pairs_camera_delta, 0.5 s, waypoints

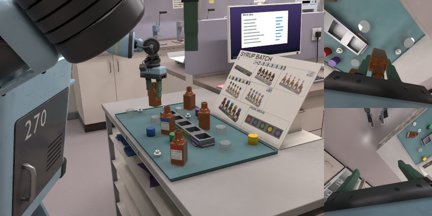R 52 -121 544, 5 95 31, 9 -31 95, 110. L -32 -60 1336, 6 95 31, -78 -15 61, 42. Base. Camera 457, -5 -95 -31

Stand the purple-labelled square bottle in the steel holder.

R: position x=+0 y=+0 z=+0 | L: position x=+42 y=-47 z=-107 rotation rx=-1.0 ry=-17.7 rz=-5.8 grip=-9 | base forward=+0 left=+0 turn_left=+0.0
